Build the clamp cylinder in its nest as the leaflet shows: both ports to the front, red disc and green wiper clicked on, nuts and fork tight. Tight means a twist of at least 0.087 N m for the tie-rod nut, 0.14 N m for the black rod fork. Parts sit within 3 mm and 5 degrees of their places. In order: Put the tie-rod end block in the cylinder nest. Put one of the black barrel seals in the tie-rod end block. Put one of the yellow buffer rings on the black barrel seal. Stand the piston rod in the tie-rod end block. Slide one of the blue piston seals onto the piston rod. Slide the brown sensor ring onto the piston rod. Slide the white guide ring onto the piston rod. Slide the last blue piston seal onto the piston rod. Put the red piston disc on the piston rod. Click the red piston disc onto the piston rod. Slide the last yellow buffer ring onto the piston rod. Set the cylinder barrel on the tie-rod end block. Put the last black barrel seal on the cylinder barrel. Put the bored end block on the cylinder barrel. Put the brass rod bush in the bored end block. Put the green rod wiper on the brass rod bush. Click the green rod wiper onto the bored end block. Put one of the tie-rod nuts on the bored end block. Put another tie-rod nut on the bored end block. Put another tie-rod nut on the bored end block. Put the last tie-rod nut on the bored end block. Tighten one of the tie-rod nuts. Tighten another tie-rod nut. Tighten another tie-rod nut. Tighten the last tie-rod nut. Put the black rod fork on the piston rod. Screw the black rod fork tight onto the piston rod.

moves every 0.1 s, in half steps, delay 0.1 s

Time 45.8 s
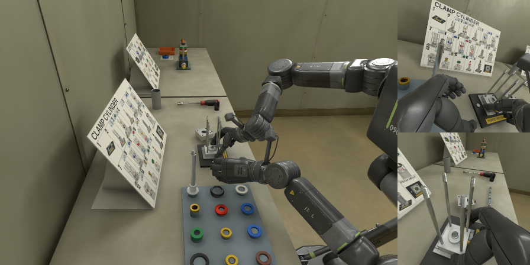C532 R516644455445584495492500600065t515507624i524586625m507587626r490541565l478539559e580581496 L523630417493553584600500508060t515491625i521416625m504415625r488415622l473413609e596622316

hold
R503494499t500498500i500502500
hold
hold
hold
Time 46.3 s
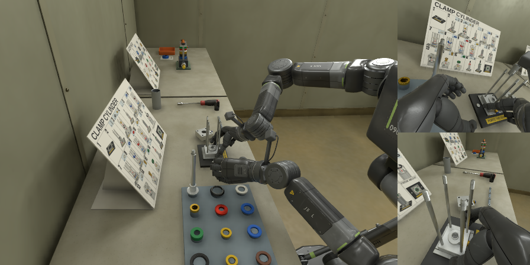C532 R516643455445584495492500600076t515501624i524592625m507592626r490540566l478539559e580581496 L523630417493553584600500508060t515491625i521416625m504415625r488415622l473413609e596622316

R516476498
R533454499
R552444500
R562452503e518470525
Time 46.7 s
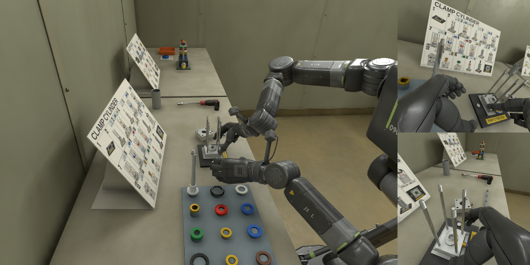C532 R520638455445583495492500600076t515501624i524592625m507592626r490540566l478539559e581579498 L523630417493553584600500508060t515491625i521416625m504415625r488415622l473413609e596622316

R545470502e511476515
R520488500e504490506
Re500500500
hold
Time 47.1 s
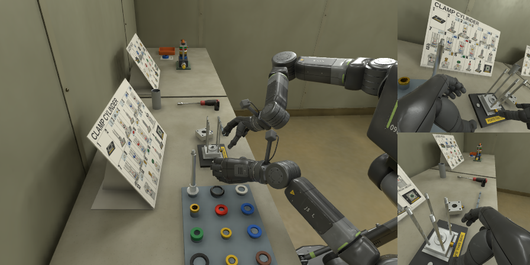C532 R527633456445583495492500600076t515501624i524592625m507592626r490540566l478539559e584575502 L523631417493553584600500508060t515491625i521416625m504415625r488415622l473413609e596622316

hold
L503460499
L503424499
L503402499
